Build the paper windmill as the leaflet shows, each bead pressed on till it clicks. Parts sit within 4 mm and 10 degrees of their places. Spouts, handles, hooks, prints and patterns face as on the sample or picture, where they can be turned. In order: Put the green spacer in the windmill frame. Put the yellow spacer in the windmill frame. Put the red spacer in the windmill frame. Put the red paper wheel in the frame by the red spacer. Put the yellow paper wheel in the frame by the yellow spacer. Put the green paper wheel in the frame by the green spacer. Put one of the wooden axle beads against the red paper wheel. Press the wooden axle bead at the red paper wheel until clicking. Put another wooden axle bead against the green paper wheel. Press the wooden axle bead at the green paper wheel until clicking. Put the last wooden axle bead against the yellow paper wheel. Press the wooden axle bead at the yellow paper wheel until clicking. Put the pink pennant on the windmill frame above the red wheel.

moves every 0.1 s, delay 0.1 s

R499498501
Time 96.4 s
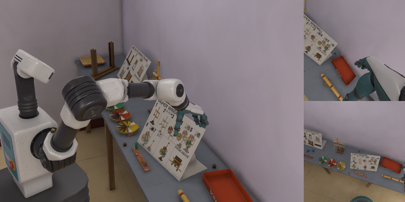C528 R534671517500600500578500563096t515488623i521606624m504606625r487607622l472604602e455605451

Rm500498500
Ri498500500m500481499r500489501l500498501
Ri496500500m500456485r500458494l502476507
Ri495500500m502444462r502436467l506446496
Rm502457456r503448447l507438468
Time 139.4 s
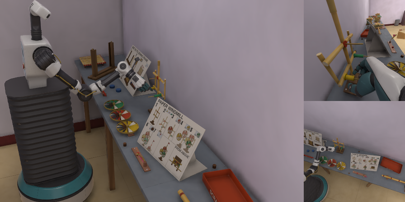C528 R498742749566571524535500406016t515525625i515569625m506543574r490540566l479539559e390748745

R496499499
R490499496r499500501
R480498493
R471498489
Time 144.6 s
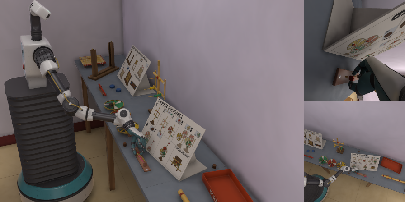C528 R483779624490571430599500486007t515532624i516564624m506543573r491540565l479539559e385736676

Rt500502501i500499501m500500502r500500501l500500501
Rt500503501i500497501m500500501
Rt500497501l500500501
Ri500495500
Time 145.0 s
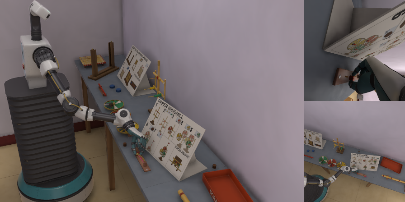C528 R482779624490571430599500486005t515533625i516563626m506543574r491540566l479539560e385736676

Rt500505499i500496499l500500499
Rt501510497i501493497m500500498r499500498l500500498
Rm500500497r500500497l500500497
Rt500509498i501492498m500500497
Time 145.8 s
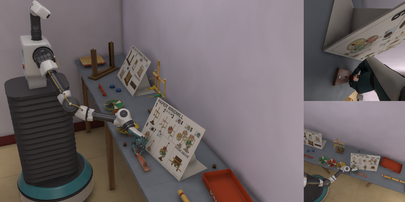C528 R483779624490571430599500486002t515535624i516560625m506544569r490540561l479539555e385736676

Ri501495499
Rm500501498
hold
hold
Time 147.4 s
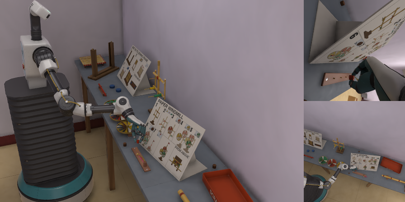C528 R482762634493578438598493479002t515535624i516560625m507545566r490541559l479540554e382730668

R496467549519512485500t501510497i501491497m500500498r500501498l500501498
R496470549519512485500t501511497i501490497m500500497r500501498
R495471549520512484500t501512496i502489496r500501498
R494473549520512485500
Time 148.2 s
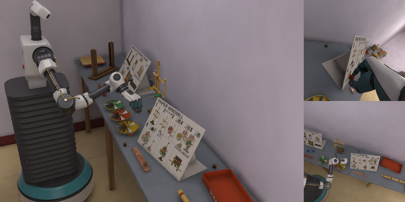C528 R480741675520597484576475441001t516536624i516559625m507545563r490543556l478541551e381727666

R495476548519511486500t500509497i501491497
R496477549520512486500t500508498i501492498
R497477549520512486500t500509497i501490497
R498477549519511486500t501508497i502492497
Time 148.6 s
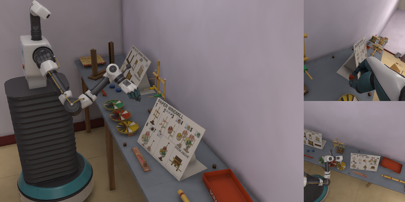C528 R480732695538592506561480423001t515536624i516560625m507545563r490543556l478541551e386738680

R498478550519511486500t501504499i501495499
R501478549519512487500m500500502r500500501l501500501
R505479549519511487500r500499502l501500502
R513481547515509489500m500500503l501499502
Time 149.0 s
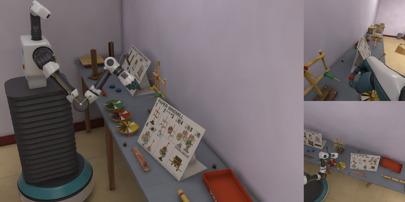C528 R481723716557579521544492411002t516535624i516560626m507544564r490543557l478541551e392747706

R519485542510506493500
R521489529505503496500
R518494516
R510498505
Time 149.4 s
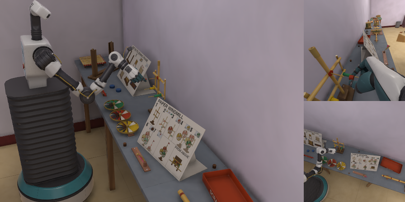C528 R490717730566571526537500407002t516535624i516560626m507544566r490542558l479540553e397745730

R503498501m500500501r500500501l500500501
Rt500504499i500496499
hold
Rl500500501
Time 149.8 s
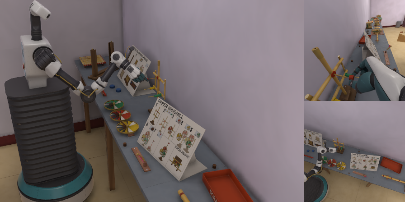C528 R492717731566570526537500407002t516535625i516560626m507544567r490542559l479540554e398744732

hold
hold
Rr500499501
Rm500499501
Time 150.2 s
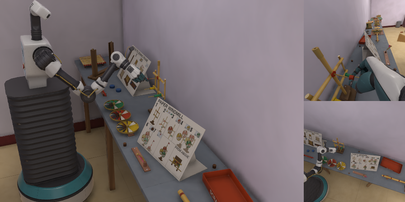C528 R492717731566570526537500407003t516535625i515560626m507544567r490542559l478540554e398744732

hold
hold
hold
R499498501500501500500
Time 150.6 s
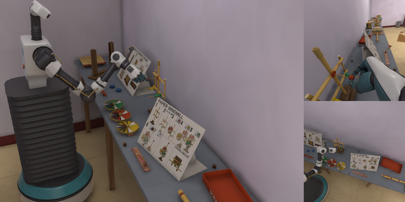C528 R492717731566570526537500407002t516535625i515560626m507543568r490541560l478540554e398744732

R500499503500502500500
R502499505500502500500
R503499505500502500500
R503498503
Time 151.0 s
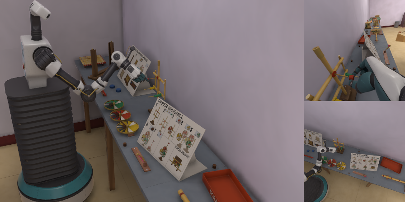C528 R492718732566571525535500406002t516535625i515560626m507543568r490541560l478540554e398744733

R503498502
R503498502
R502498502
R502498502
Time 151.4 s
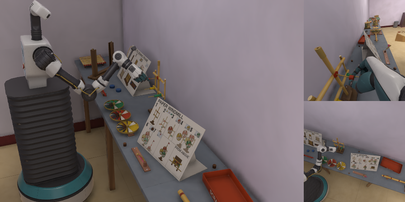C528 R494718733567571524534500406002t516535625i515560626m507543568r490541560l478540554e399743735

R501498502
hold
hold
hold
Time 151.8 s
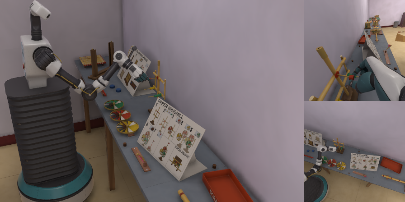C528 R495718733567571524534500406002t516535625i515560626m507543568r490541560l478540554e399742735

R504498502
R510498505
R518498509
R522498511
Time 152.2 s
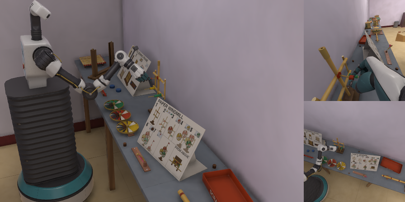C528 R498718734567571524534500406002t516535625i515560626m507543568r490541560l478540554e400741736

R520498510
R514498507t500503499i501497499
R506498504t500501500i500499500
Rt500499500i500501500
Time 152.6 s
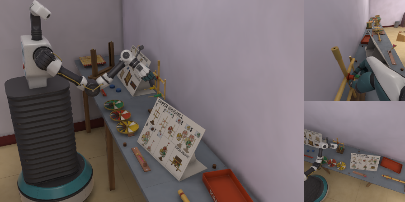C528 R506718737566571524534500406002t516535624i516561626m507543568r490541560l478540554e404736739

Rt500496500i499503500
R499498500t500494500i499505500
Rt500491500i500508500m500500502r500500502l500500502
Ri500505500m500499503r500499503l501498503
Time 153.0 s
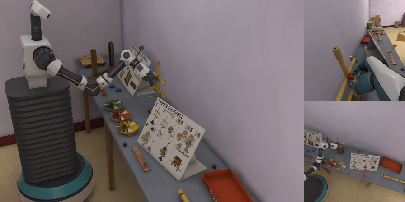C528 R506718737567571524534500406008t515531625i515564626m507543568r490541560l478540554e404736740

Rt500496500m500499504
Rr500499503l501499503
Rm499500502
Rm499501502r500500502
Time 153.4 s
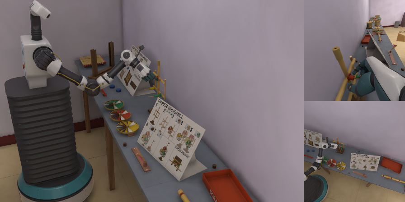C528 R506718737567571524534500406015t515525625i515569626m507542572r490540564l479539558e404736739

Rr500501502
Rl500500501
Rm500501501r499501502
Rr499500501
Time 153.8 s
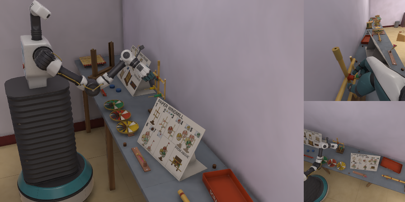C528 R506718737567571524534500406016t515525625i515569626m506543573r491540566l479539559e404736739

hold
hold
hold
R492499498
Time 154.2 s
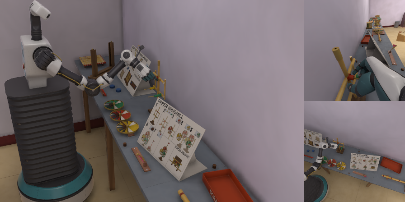C528 R506718737567571524534500406016t515525625i515569626m506544574r490540566l479539560e404736739

R484499495
R474498490
R466497487t500499500
R462499486498497500500
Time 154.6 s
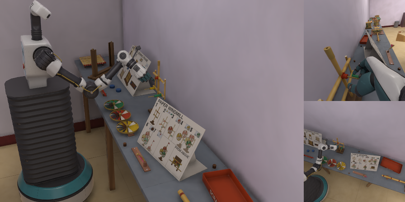C528 R499718735567571524534500406016t515525625i515569626m506544574r490540566l479539560e402739737

R462501487495494501500
R468505490489490502500
R475509494485486503500
R482513498482483503500
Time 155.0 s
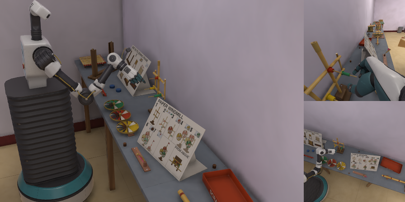C528 R485720730563574523544491410017t515524625i515569626m506544574r490540566l479539560e395747730

R484514499482482503500
R485515500482481503500
R486515501482482502500
R487516501482482502500
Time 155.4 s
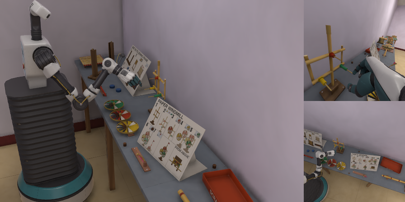C528 R479726729554582519565473429017t515524625i515569626m506544574r490540566l479539560e387753723

R487516501482482503500
R486515500482482503500
R485515500482482503500
R485515501482482502500
